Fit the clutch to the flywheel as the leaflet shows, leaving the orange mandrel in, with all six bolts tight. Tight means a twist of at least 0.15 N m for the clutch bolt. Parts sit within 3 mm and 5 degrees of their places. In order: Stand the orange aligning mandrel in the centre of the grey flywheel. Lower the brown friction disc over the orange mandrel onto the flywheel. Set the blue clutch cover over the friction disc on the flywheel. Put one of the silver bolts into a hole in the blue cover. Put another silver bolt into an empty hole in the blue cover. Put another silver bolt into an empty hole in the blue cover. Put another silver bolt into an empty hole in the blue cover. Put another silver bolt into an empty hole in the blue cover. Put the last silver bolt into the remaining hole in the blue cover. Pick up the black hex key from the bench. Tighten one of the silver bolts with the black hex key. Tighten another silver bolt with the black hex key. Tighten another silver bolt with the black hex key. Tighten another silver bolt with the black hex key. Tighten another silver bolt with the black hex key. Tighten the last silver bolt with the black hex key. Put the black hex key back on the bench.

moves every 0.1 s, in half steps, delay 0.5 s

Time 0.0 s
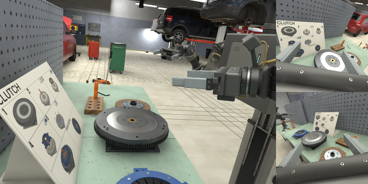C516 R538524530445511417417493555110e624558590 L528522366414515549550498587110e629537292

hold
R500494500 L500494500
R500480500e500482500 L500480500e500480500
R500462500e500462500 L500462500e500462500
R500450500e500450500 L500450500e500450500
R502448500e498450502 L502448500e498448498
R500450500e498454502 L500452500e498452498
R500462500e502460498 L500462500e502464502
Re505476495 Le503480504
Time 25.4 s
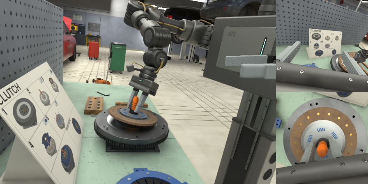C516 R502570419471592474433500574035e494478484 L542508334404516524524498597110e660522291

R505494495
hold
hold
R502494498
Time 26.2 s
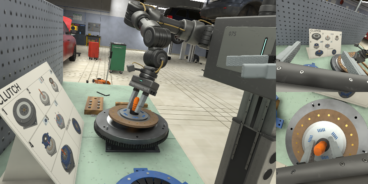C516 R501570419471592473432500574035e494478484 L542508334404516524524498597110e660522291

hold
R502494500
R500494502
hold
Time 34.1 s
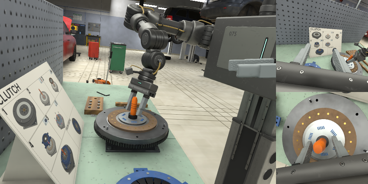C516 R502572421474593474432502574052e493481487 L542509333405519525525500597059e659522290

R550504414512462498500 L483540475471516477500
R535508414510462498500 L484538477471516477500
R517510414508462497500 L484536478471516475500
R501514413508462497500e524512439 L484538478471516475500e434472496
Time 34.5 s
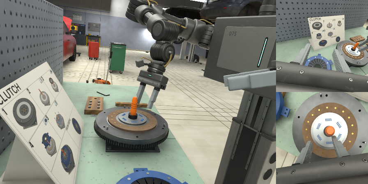C516 R512564419477594474425500566052e496473483 L539516329412537530536513592059e653517288

R486518409506462497500 L483538475473518476500e440464496
R475522407506462497500 L483538473475518476500e445462498
R469522406506462497500 L485536474477522476500e441460500
R465522407506462499500 L486536476480524477500e441460502
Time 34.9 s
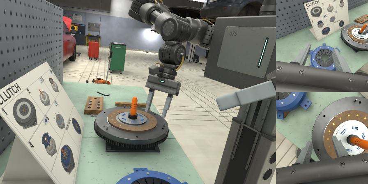C516 R521565401485596477410496544052e500473465 L535524324423556530550523584059e640515286

R468526414504462499500 L486536478484526477500e444462506
R472534426504464497500 L486536478484528477500e446450508
R480538445504468497500 L486534478484528477500e443436508
R489540472502476498500e523524469 L488534476484526477500e442434514
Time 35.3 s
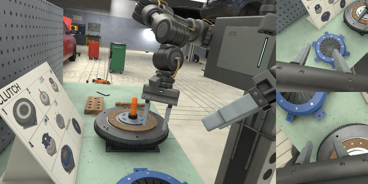C516 R519569383493598479402497518052e505476453 L532532319438573528564527572059e628509286

R496530491500484500500e511522484 L488534478483526475500e435438522
L488534476483528475500e430440527
R498504502 L488536476483528475500e425444534
L487540474484526477500e422454540
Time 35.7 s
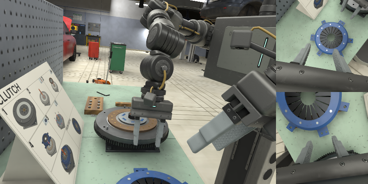C516 R513575366501598482400499493052e514482438 L529539314456585529580523555059e617501286

L490556475486524478500e421470545
L490580477486522480500e428486543
L493600483489516486500e445502534
L496606491495508493500e463518523
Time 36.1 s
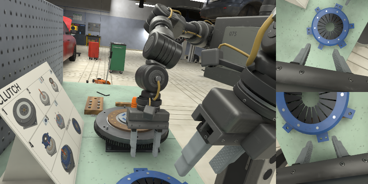C516 R512580364503598483401500483052e518487433 L526546309477594526592513536059e604488290

L501596496497504496500e481534507
R502498500 L502574500e490536500
L502546500e497526496
hold
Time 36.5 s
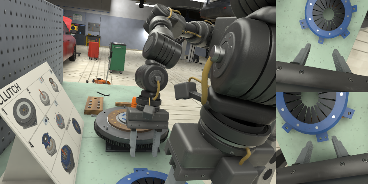C516 R512580364503598483401500483052e518487433 L524559304495598519598502519059e589481299

L500504502
hold
hold
R502516500500500500503 L499518508500500500481
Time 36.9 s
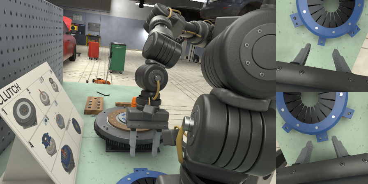C516 R512580364503598483401500483052e518486433 L524577303498598517599499517059e583487302

R504532497 L498534513
R504542497 L499546514
R502538498500502500500 L498546513
R502536498 L500544510
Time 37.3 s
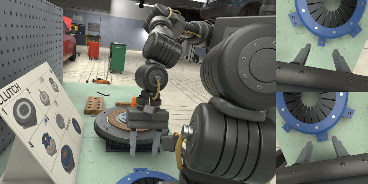C516 R512580364503598483401500483052e518487433 L524578303498599517599500517059e583488302

R502532498 L501536506
R502530498 L500532502
R500530500e504534497 L500532502
R499528496e508532497 L499530504
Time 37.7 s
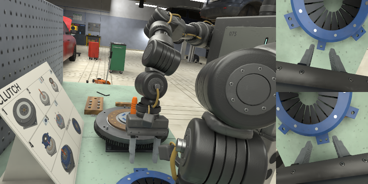C516 R512586364503598483401500483055e518490432 L523585305498599517599499517040e582492302

R501524496e509526492 L499526508
R501514496 L499516506
hold
hold
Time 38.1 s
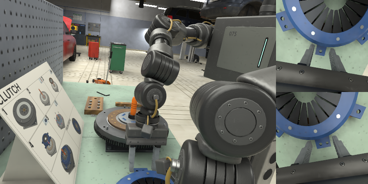C516 R512593363503598483401500484055e520496431 L524592306498598517599499517040e581497303

R500498500
hold
hold
R500498500500500500460 L500500502500500502460
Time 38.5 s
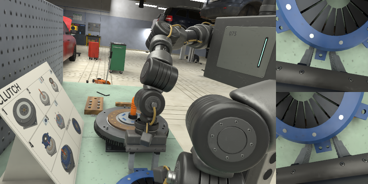C516 R512597362503598483401500484055e521501430 L523597307498599517599499517040e580500304

R500498500500500500460
R500500500500500500460
R500498498498500500460
R502496498498500500490 L501496504
R502486489500500500490 L498486513
R503472483500500500490 L497472519
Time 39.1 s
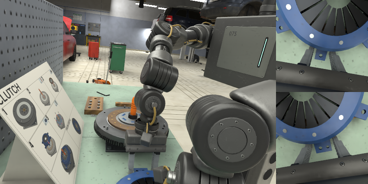C516 R512597362503598483401500484055e521501430 L523597307497599517599500517036e580500304

R505454481 L496454521
R507436482 L496434523
R510414486 L499414527
R508398488 L497398529
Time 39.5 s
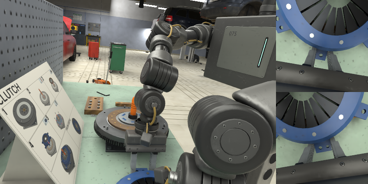C516 R512597363503599483401500484042e521501430 L523597307497599517599500517028e581500304

R507388493 L493390532
R504388499 L491390538e503430504
R501396516 L488396557e498426511
R496404537 L485404576506502501500e491440516
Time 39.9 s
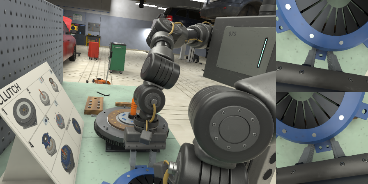C516 R512592362503599486401500483042e522497428 L523592306498599515598500517028e582496303

R496414556 L483412597e491454516
R493420564 L482420605e484452523
R494428568 L481428607e483448527
R492432568 L481432609e479454530
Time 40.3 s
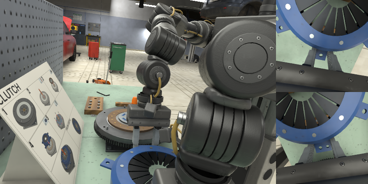C516 R512575363502599487401500483042e520484432 L523575308498599515598500517028e584485302

R492444570 L481444611
R491456575 L480456615
R492468581 L479468620
R490476583 L479476622
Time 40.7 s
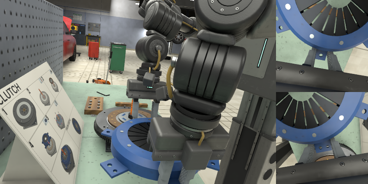C516 R509561376502599486401500483042e511473445 L521561320498599514598499518028e582475305

R490482583 L479480622
R490482581 L479482622
R492482581 L481482619
R490482581 L481482619
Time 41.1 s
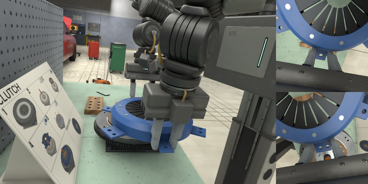C516 R506553393502599486401499483042e503466462 L517553337498599514598499518028e576469311

R490482581 L481482621
R490482583e500494604 L479482622
R490484581e506496601 L481482621
R491488577e508502600 L482486617
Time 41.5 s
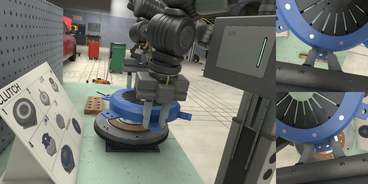C516 R502552412502599486401500483042e498465481 L513552357499599514598499517028e568468320

R494508560e505518574 L485508598
R498532537e499532551 L489532577
R504554509e492542526 L494554548
R504560489e489544508 L495560529
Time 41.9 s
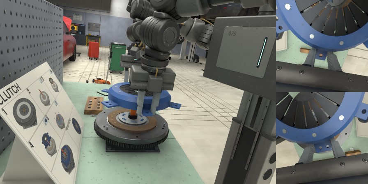C516 R499552432502599486401500483042e496465500 L510552376499599514599499517028e560469332

R507554481 L499554518
R509544480 L502544520
R509532482 L502532522
R509524484 L500522524
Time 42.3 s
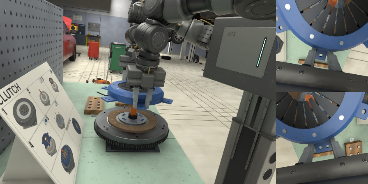C516 R496557448502599486401500484042e497468515 L507557392499599514599499517028e553473343

R507508482 L500506522
hold
hold
R509482482
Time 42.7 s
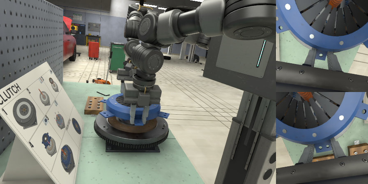C516 R495571448502599486401500483042e495477514 L506571393499599514599498517028e551482344

hold
R507486482492502499500 L498486523507502505500
R509492482 L498492521
R509498482 L500498520
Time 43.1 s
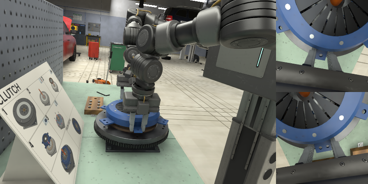C516 R495576449502599486401500483042e494481514 L506576393499599514599499517028e550486345

R509498482 L502498520
R507498482 L500498520
R507496482 L500498520
R506498487 L499498516
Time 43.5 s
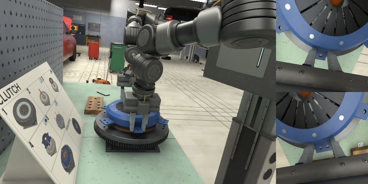C516 R496576449502599486401499484042e494481514 L506576393499599514599499517028e550486345

R503496493 L501496508
R501496496 L500496502
R501496496494502499500 L500496502507502503500
hold
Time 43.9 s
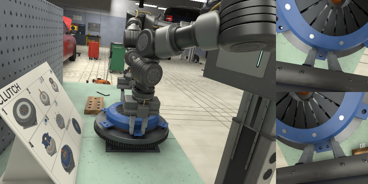C516 R496579449502599486401499484042e494484514 L507579393499599514599499516028e550488345

hold
R501496496496502501512 L500496502504502501512
hold
hold
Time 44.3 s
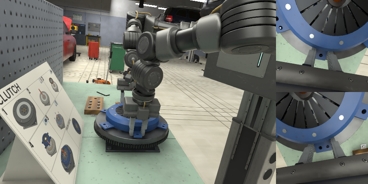C516 R496580449502599485401500484042e494485514 L507581393498599515599500516028e550489344

R502496498
R500494500 L502496502
R500480502 L502482500
R495464507 L501466496
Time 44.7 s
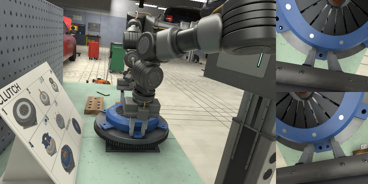C516 R496580449502599484401500484042e494485514 L507581393497599516599500516028e551489343

R474458523502500500500 L504452489
R449466542506500501500e510466523 L508446478
R422484555509502503500 L517446460
R405500562511502502500 L526450439
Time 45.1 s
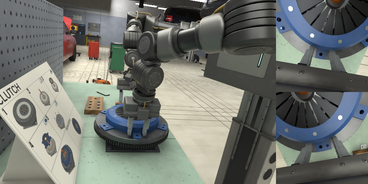C516 R496580448502599483401499484054e494485515 L507580393497598517599500516040e551489343

R398510565512502500500 L535456421
R397512563513500502500 L541462409
R405518562513500502500 L546466406e558468425
R416526554513500502500 L547468408500500500500e562468428
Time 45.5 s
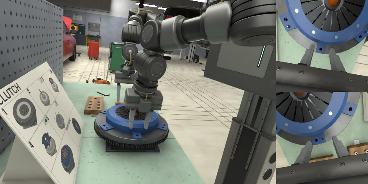C516 R491573453502599484401499484054e495480519 L507572391497598517599501515040e553484340

R444540538511502502500 L544466407
R471546519509502503500 L544468407
R491532506 L543468411
L540472420
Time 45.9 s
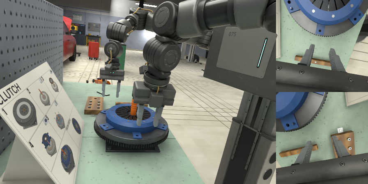C516 R471574465501600492401500485054e496479521 L514563377497598517599501515040e561477326

L531476436
L522482455
L510490476
hold
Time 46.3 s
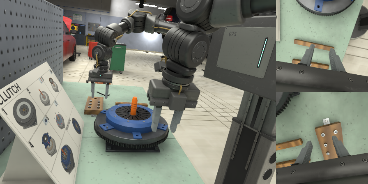C516 R459581473501600499401500486054e494483516 L523556358496598518599501515040e574471312

L500500500
hold
hold
hold
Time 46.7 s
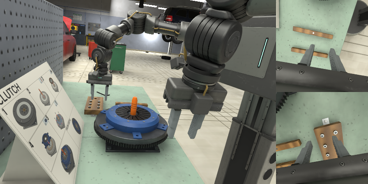C516 R459583473500600500401500486054e494484515 L529551345496598518599501515040e585469304

R500514500500500500466
R500532500
R500542500
R500540500
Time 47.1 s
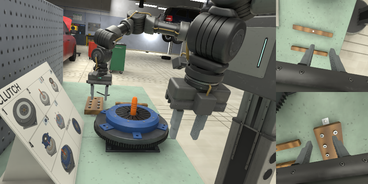C516 R459583474500600499401500486054e494484515 L530551344497598517599501515040e585469304

R500536500
R502530500
R500518500
R500506500
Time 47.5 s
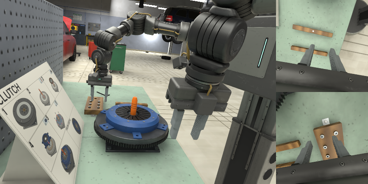C516 R459586473500600500401500486049e494486514 L530551344497598517599501515040e585469304

hold
hold
R500500500500500500480
hold
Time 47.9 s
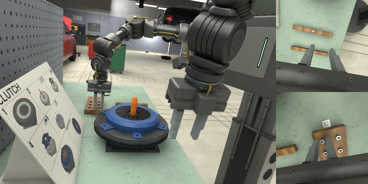C516 R459593473500600500401500486020e493491513 L530551344497598517599501515040e585469304

hold
hold
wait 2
R502488500
R502470500
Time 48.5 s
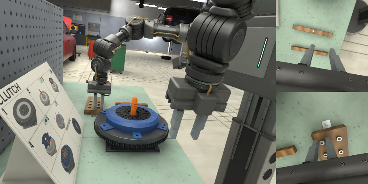C516 R459594473500600500401500486019e493492513 L530551344497598517599501515040e585469304

R500446500
R500424500
R503408495
R509398482
R521414458e505444483
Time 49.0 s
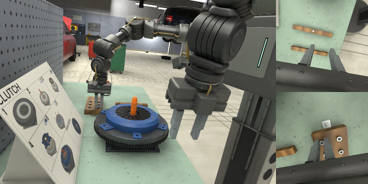C516 R459594473500600500401500486012e493491513 L530551344497598517599501515040e585469304

R536442427e500456457
R548472406 L500500498
R551486397
R550492396
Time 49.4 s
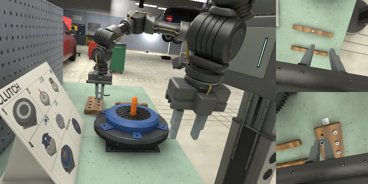C516 R459580473500600499401500486012e494483516 L530551344497598517599501515040e585469304

R551494397
R552494395
R550494396500502500500
R551494397
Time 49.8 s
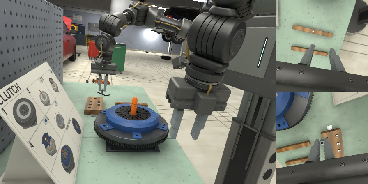C516 R465567461500600500401500486012e495474509 L530551344497598517599501515040e585469304

R553494397
R555494401
R558494402
R562496404
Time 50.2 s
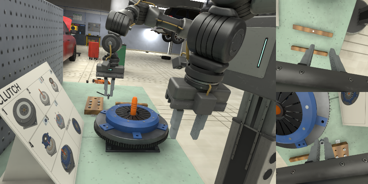C516 R475565440500600500401500486012e494473494 L530551344497598517599501515040e585469304

R567498407
R569500408e541490409
R570504412e546484415
R556516429
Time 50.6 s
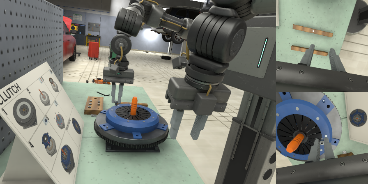C516 R486564419500600500401500487012e497474476 L530551343497598517599501515040e585469304

R537536457
R515546483
R502542498
R498526500
